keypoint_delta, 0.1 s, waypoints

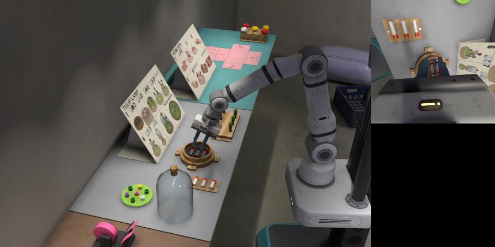R 40 1075 1440, -35 94 0, -90 -34 29, 24. Camera 1209, -1 56 83, 100 1 0

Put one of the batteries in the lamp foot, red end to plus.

R500509500
